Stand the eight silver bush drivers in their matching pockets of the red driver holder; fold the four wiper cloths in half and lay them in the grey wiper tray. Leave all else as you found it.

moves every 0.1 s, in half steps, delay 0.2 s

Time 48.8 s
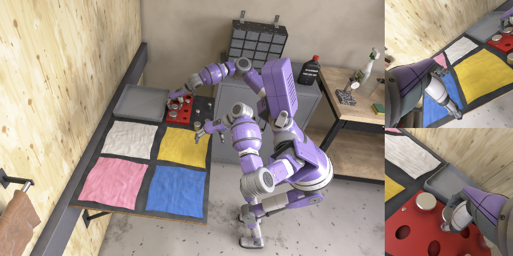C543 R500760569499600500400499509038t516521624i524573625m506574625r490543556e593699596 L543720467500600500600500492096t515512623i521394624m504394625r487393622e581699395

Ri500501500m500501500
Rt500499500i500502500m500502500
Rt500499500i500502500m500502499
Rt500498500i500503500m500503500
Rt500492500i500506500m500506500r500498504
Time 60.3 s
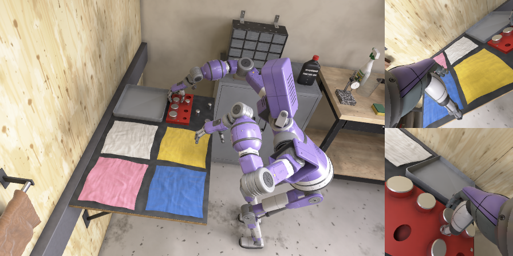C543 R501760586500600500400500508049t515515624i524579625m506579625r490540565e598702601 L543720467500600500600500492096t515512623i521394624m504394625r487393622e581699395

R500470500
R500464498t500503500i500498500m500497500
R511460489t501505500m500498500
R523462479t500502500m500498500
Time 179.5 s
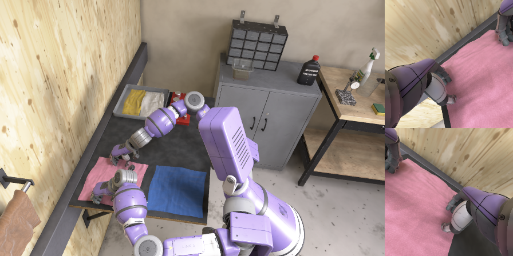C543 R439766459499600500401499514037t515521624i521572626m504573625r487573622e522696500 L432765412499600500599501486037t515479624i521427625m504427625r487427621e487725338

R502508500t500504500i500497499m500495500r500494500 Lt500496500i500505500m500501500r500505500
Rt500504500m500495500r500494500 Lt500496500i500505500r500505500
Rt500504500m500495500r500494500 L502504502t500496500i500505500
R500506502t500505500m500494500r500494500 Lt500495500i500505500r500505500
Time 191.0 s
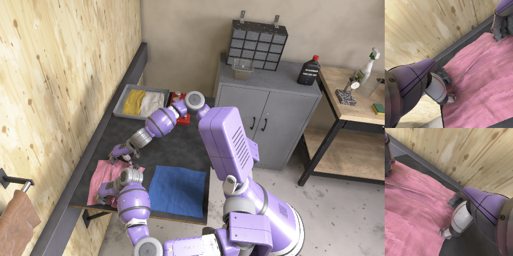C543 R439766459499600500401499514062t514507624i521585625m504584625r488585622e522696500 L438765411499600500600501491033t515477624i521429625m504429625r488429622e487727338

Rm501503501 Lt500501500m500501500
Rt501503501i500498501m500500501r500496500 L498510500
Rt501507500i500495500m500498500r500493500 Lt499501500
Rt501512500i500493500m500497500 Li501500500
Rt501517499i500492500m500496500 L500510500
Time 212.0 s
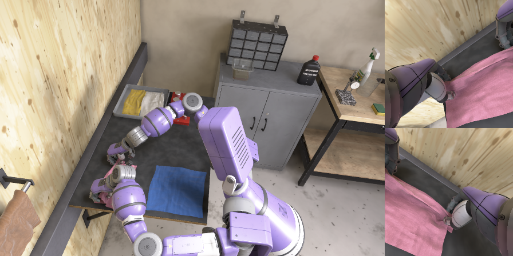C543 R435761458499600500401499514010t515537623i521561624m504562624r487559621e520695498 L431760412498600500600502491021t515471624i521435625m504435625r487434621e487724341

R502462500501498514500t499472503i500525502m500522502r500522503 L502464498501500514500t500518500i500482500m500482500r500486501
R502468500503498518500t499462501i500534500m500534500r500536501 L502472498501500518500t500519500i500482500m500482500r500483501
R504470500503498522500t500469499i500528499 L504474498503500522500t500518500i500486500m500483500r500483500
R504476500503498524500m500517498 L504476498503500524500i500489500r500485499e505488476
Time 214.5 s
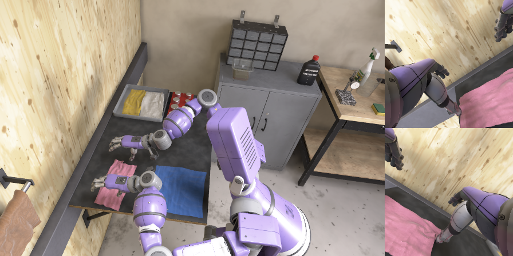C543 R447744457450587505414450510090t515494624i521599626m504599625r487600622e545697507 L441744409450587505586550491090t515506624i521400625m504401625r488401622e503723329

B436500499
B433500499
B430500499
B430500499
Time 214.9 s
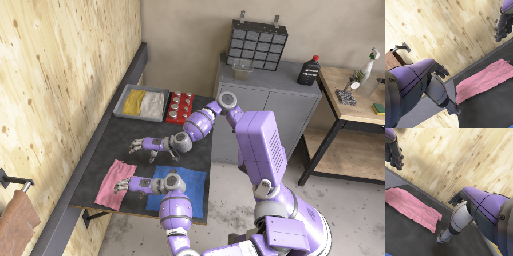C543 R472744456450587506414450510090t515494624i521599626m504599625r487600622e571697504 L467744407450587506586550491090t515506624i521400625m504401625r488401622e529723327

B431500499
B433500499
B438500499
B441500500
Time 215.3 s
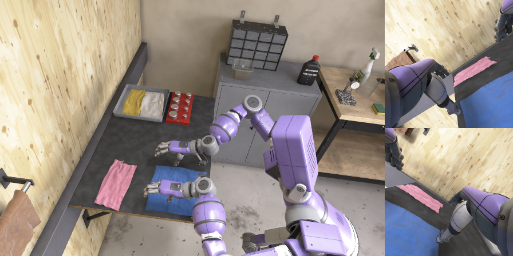C543 R502744453450587506414450510090t515494624i521599626m504599625r487600622e601697502 L497744404450586506586550490090t515506624i521400625m504401625r488401622e558723324

B447500500
B457500499
B465500499
B476500500
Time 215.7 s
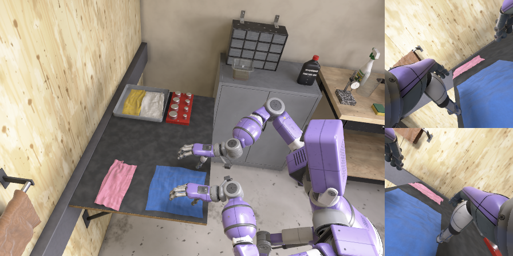C543 R523743451450586506414450510090t515494624i521599626m504599625r487600622e618697500 L518743402450586506586550490090t515506624i521400625m504401625r488401622e576723323

B486500500
hold
hold
hold
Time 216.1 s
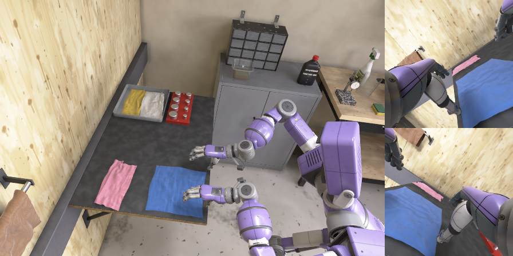C543 R535744450450586506414450510090t515494624i521599626m504599625r487600622e630697499 L529744402450586506586550490090t515506624i521400625m504401625r488401622e587723322

hold
hold
hold
hold
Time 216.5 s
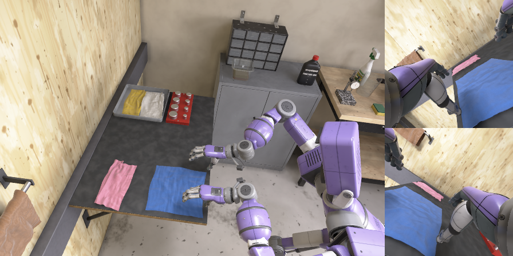C543 R534744450450587506414450510090t515494624i521599626m504599625r487600622e630697499 L529744402450587506586550490090t515506624i521400625m504401625r488401622e587723322

R506502498500500504500t500498500i500502500m500502500r500501500 L508500498500500504500t500501500i500499500m500498500r500498500
R516502497502500508500t500495499i500505499m500505500r500505500 L518502497502500508500t500504499i500495499m500495500r500494500
R526506498501500512500 L526506498501500512500r500495500
R532512498501500516500 L532510496501498516500
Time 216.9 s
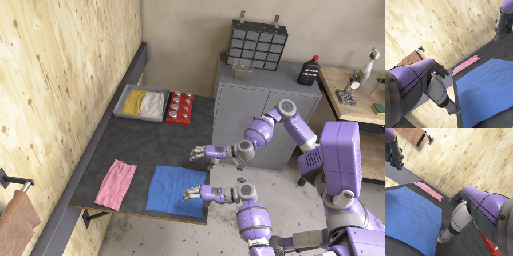C543 R535744450449586506415448510092t515493624i521601626m504600625r487601622e631698500 L530744401449586506585552490092t515507624i521400625m504400625r488400622e587724321

R536520496503498520500 L536520494503498520500
R534526496503498524500 L536528494503498524500
R530534496502498526500 L532534496502500526500e504532494
R526544496502498528500 L528542498502500528500e504536500
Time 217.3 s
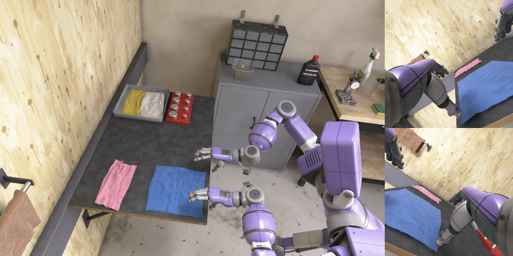C543 R542746450438578507422438509096t515490623i521604625m504604625r487605622e633704504 L536746401438578507578562492096t515510623i521396625m504396625r488395622e588729319

R518556497503500524500 L520556499503500524500e504540502
R510566499503500518500 L512568501503500518500e504544504
R504574498501500514500 L504576500501500514500e506548506
R504580500501500512500 L502580500501500512500e510554509
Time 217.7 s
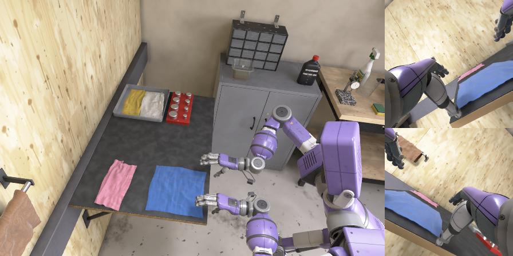C543 R546756449425566508435425507096t515490623i521604625m504604625r487605622e630715505 L541756400425565508565576493096t515510623i521396625m504396625r488395622e589737319

R502574498501498510500 L500574500502500508500e510544509
R498560500502500508500 L498560500500500506500e508534508
R496544500 L498544500500500504500e506524508
R498532500500500502500 L498532500500500504500
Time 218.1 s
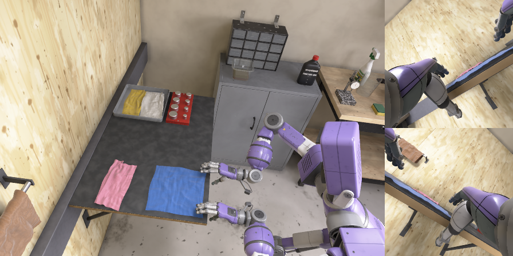C543 R546771449420559508441419506096t515490623i521604625m504604625r487605622e625724502 L541771400420559509559581494096t515510623i521396625m504396625r488395622e591746321

R498516500 L498516500
hold
R500500500
hold
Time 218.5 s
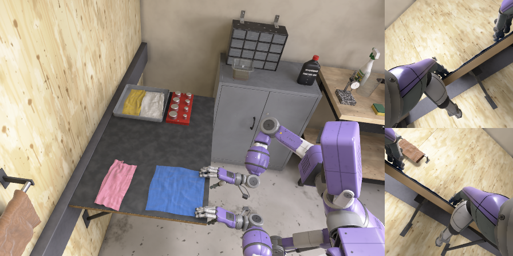C543 R546777449419558508443418506096t515490623i521604625m504604625r487605622e624727500 L541777400418557509557582494096t515510623i521396625m504396625r488395622e591749322

hold
hold
hold
L498498500
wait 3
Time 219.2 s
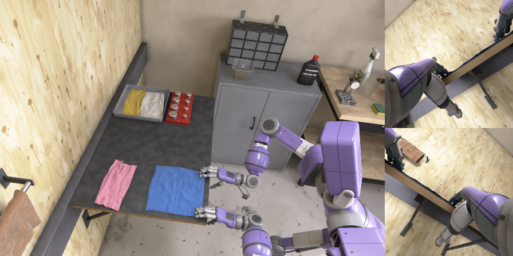C543 R546776449419558508443418506096t515490623i521604625m504604625r487605622e624727500 L540776400418557509557582494096t515510623i521396625m504396625r488395622e591749322

R498504500 L500506498
R498510502502500502500 L500510498
R498512500 L500512500
R500508500 L500510500
R500504500 L502506500
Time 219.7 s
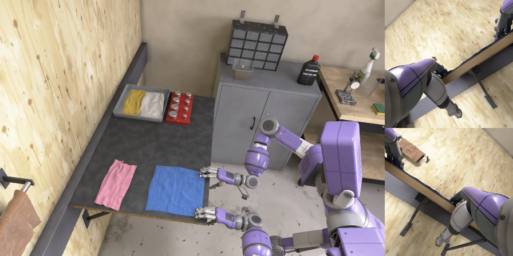C543 R545778449418557509443418505096t515490623i521604625m504604625r487605622e623728500 L540778400418557508557582494096t515510623i521396625m504396625r488395622e592750322

Rt500502501i500498501m500498501r500498500 Lt500499501i500502501m501503500r500502500
R502502500
R502500500t500504501i500496501m500496500 L502500500502498500500t500497501i500505501r500502500
R504498500500500500500t500505501m500499500r500494500 L504498500t500495501i500503501m500501500r500505500
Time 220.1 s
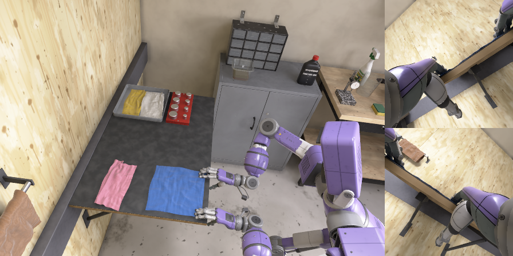C543 R546778449418557509444418505096t515491624i521604625m504604625r487603622e623728500 L541778400418557508557582494096t515510624i521395625m504395625r488397622e592750322

R504498500500500502500t500509502i500494502m500498500 L504498500500500500500t500491502i499505502m500502501
R504498498t500502500i500496500m500496500r500497500 L504498500t500498500i500505500m500506500r500503500
R504498498500500502500i500497501m500499500r500497500 L504498500500500502500t500498500i500504501m500502500r500503500
Rt500503501i500495501m500498500 L504498500t500495501i500506501m500503500
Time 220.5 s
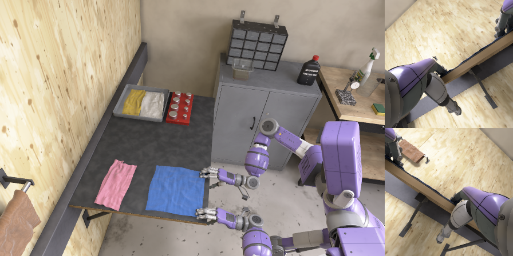C543 R546778449418556509444417505090t515497625i521602626m504603625r487599622e623728500 L541778400418557508556582495092t515504625i521397625m504396625r488401622e592750322

R502498500t500500499i500496500m500496500r500496500 L504498500500500502500t500491501i500507501m500503500r500503500
R504496500500500502500m500495500 L504496500t500498499i500505500m500506500r500503500
R504496500t500497498m500495500r500496500 L504498498m500505500r500504500
R504496500500500502500t500502499i500496500m500495500 L504498498500500502500t500502499i500499500m500506501
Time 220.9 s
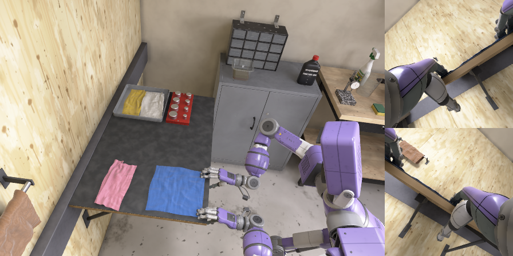C543 R547777449417555509445417505085t515498625i521598626m504598625r487596622e623728500 L542777400417555508555583495080t515497626i521402626m504401625r488404622e592750322

Rt500505500i500495500m500495500r500496500 L504498500t500498499i500498500m500506500r500504500
R504498500t500506500i500495500m500495500 L504496500t500497500
R504498500500500502500t500506500i500495500m500495500r500496500e494494496 L502496500502500502500t500496500r500504500
R504496500i500495500m500495500 L502496498m500505500e496494502
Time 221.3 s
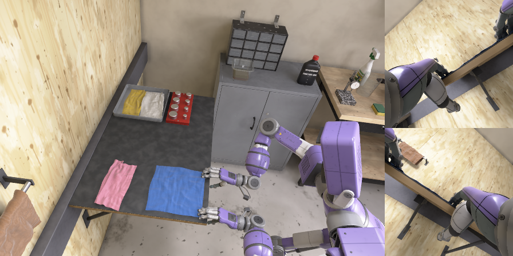C543 R547776449416554509446416505078t515501624i521594625m504594625r487592622e624728501 L543777400417555508554584495080t515497624i521401625m504405625r488408621e592750322

Rt500504500i500497500m500499500r500496500 L502498500500500502500t500496500m500505500r500504500e496494502
R504496500500500502500t500509500i500495500m500497500r500496500 L504496500m500505500
Rt500504500i500495500m500495500r500496500 L504496500t500496500m500505500r500504500
R504498500i500494500 L502496498500500502500m500505500
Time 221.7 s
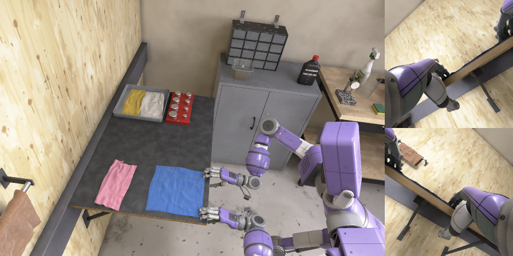C543 R548776449416553508447415505069t515507624i521590625m504591625r487588622e623727500 L543776400416554509553584495074t515494624i521400625m504409625r488412621e591750322

R502496498502500502500t500501500i500494500m500495500r500496500 L502496500t500496500m500505500r500504500
R504496498m500495500 L504498500m500505500
Rt500504500i500494500m500495500r500496500 L504498500500500502500t500496500m500505500r500504500
R504498500t500500501i500499500m500499500r500497500 L504498500t500497500m500505500
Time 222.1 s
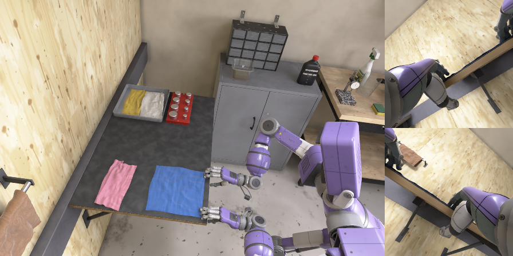C543 R549775449415552509448414505060t515510624i521585625m504585625r487583622e624727500 L544775400415553509552585495068t515490624i521400625m504413625r488416621e591750322

R504498500500500502500t500505500i500496500m500499500r500496500 L502496500t500496500m500505500r500504500
R504496500t500501500i500498500m500498500r500498500 L502496500502500502500m500505500
R502496500500500502500t500504500i500495500m500495500r500496500 L502496498t500497500m500505500r500504500
R502496500t500503500i500495500m500495500 L504498498t500497500m500505500r500503500
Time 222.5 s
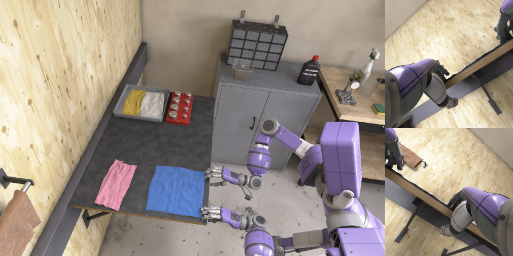C543 R550774449414551509449414505054t515514625i521582625m504583625r487580622e624727501 L544774400415552509551586495062t515486624i521400625m504417625r488420621e591750322

R502496500500500502500t500504500i500495500m500495500r500496500 L504498500t500497500m500505500r500504500
R502496500t500504500i500495500m500495500 L504498500500500502500t500497500m500505500
R502498500500500502500i500498500m500499500r500496500 L502496500t500497500m500506500
R502498500t500507499i500496500m500498500r500496500 Lt500499500i500503501m500501500r500493500
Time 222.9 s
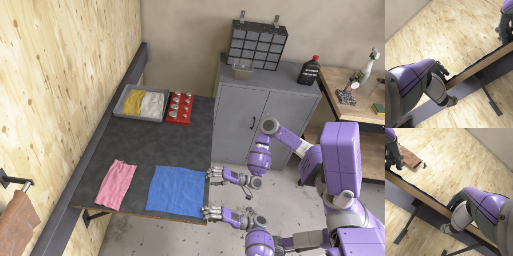C543 R550773449414550509450413505045t515517625i521576625m504577625r487576622e624727501 L545773400414551509550586495057t515483624i521400625m504422626r488424622e592750322

Rt501513498i500493499m500496499r500495500 Lt500494499i500507501m500502499r500493500
Rt501512498i500492499m500495499 Lt501489498i499510501m500503499r500495500
Rt500496501i500501500m500499500r500503500 Lt501488498i500509501m500504499
Rt499491501 Lt501490498i500506500m500505499r500501500
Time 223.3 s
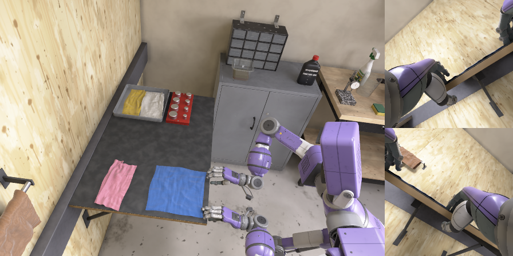C543 R550773449414549509451413505030t516528623i521573625m504574625r487571622e624727501 L545773400414550509550586495047t515477624i521407626m504424625r488418622e592750322

Lt500495499r500502500
R500500500t500490500i500507500m500507500r500507500 Lt499505502i500499500m500498501r500498501
R498498500t500487500i500511500m500514500r500511500 L500500500t499523504i500493500m500486501r500489501
R496498500t500484500i500515500m500517500r500515500 L498498502t499535502i500489499m500482501r500484500
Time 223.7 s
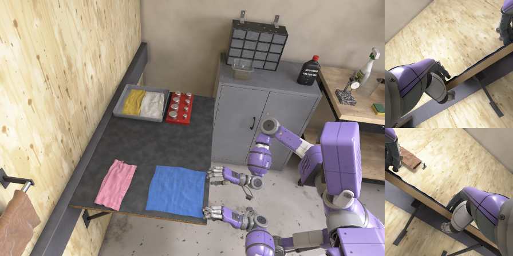C543 R550773449414550509451413505042t515519624i521576625m504576625r487576622e624727501 L545773400414550509550586495035t516469622i521412626m504425625r488419622e592750322

R494498500t500482500i500517500m500517500r500517500 L496496502500500502500t500530500i500491499m500480500r500484499
R494498500t500485500i500514500m500513500r500514500 L494496502m500486499
R494498502i500509500r500509500 L494500500t500507499
R492500502 L492502500r500499500
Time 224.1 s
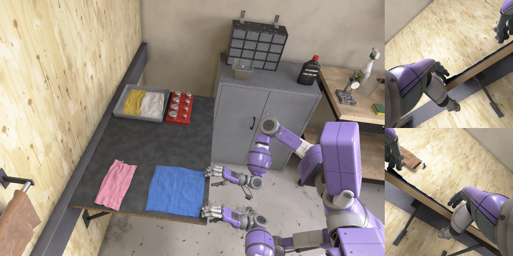C543 R549773449414550509451413505082t515499624i521596626m504596626r487596622e624727501 L545772400414550509549587495085t515503625i521401626m504404626r488401622e591750322

R490502501500502498500 L490502501
R490504499 L490502501
R490504499500500500500 L490504501
R490504499 L490504501e498494504
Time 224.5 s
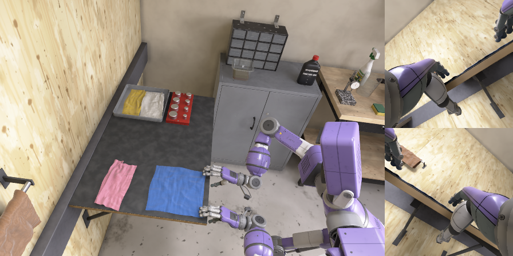C543 R548773449414550510450414505090t515494624i521599626m504599625r487599622e623727500 L543773400414550509549587495090t515506624i521401626m504401625r488400622e591750322

R492504502 L490504501
R492506502 L492506502
R492508502 L492508500
R492506500 L492506500
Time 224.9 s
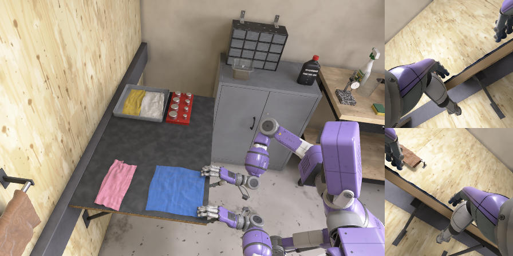C543 R546774449414550509450413505090t515494624i521599626m504599625r487599622e622727499 L541774400414550509549587495090t515506624i521401626m504401625r488400622e591749322

R494506500 L492506500
R494506502 L494506502
R494506502 L496506502
R494506500 L496506502
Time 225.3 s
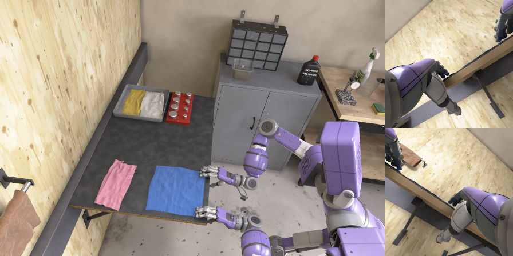C543 R544775449414550509450413505090t515494624i521599626m504599625r487599622e622728499 L539775400414550509549587495090t515506624i521401626m504401625r488400622e591750323

R496504500 L496506500
R498504500 L496504500
L498502500
hold
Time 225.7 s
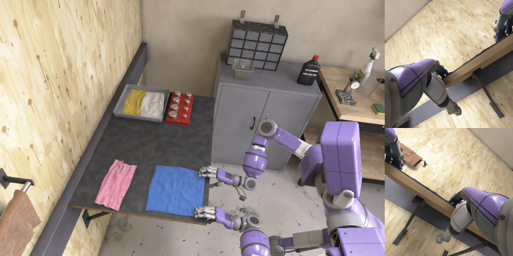C543 R543776449414550509450413505090t515494624i521599626m504599625r487599622e621729498 L538776400414550509549587495090t515506624i521401626m504401625r488400622e591750323

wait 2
R500502502 L500502500
R498504502 L500504500
R498506500 L500506500
R500506498 L500506500
R500504500 L500504500
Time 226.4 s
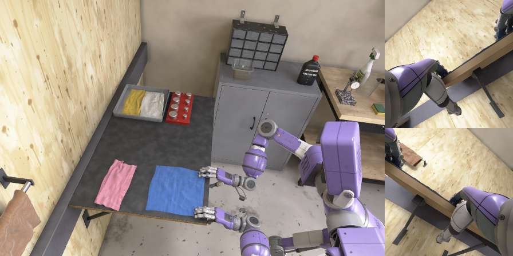C543 R543777449414550509450413505090t515494624i521599626m504599625r487599622e621729498 L538777400414550509549587495090t515506624i521401626m504401625r488400622e592751323

R500504502 L500504500
R500504500 L500504500
R500506500 L500506500498500498500
R500506500m500499500 L500506500
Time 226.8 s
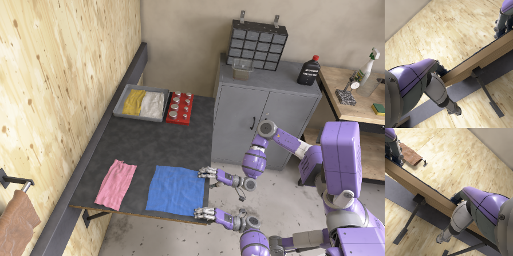C543 R543778449414550509450413505090t515494624i521599626m504600625r487599622e621730498 L538778400414550509549587495090t515506624i521401626m504400625r488400622e592751323

R500500500 L500500500500500500500i500501500
Lm500502500
Ri500498500m500497500 Li500502500
Lm499502500
